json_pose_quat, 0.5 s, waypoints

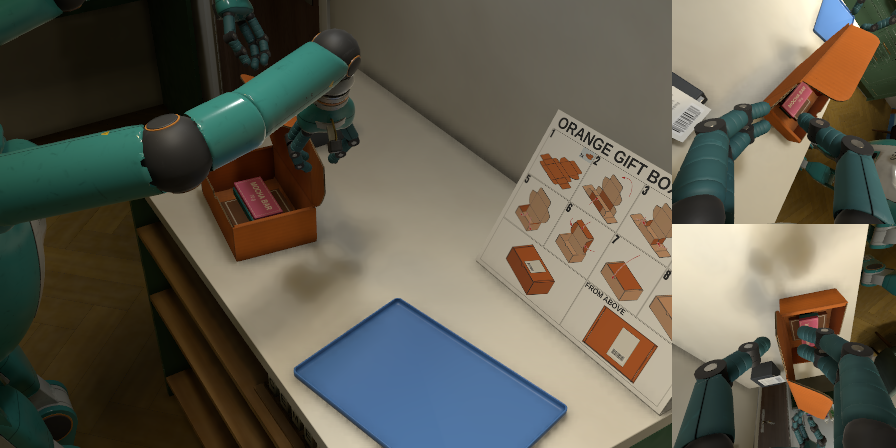R 589 -177 222, 3 35 -94, -98 18 4, 29, tips 0 -24 145, 12 23 146, -12 22 146. L 604 177 244, 4 -67 -74, -73 -53 44, 30, tips 0 24 145, 12 -23 146, -12 -23 146. Base. Camera 130 -1244 947, 33 73 -60, 91 -42 -1
{"right": {"position": [0.589, -0.177, 0.222], "rotation": [0.125, -0.627, 0.758, 0.128], "gripper": 0.029, "thumb": [0.000, -0.024, 0.145], "index": [0.012, 0.023, 0.146], "middle": [-0.012, 0.022, 0.146]}, "left": {"position": [0.604, 0.177, 0.244], "rotation": [0.323, 0.859, -0.365, 0.159], "gripper": 0.030, "thumb": [0.000, 0.024, 0.145], "index": [0.012, -0.023, 0.146], "middle": [-0.012, -0.023, 0.146]}, "base": [0.000, 0.000, 0.000]}

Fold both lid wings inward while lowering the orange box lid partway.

{"right": {"position": [0.599, -0.172, 0.223], "rotation": [0.144, -0.683, 0.705, 0.123], "gripper": 0.030, "thumb": [0.000, -0.024, 0.144], "middle": [-0.012, 0.023, 0.146]}, "left": {"position": [0.620, 0.178, 0.225], "rotation": [0.096, 0.682, -0.717, 0.105], "thumb": [0.000, 0.025, 0.145], "middle": [-0.012, -0.022, 0.146]}}
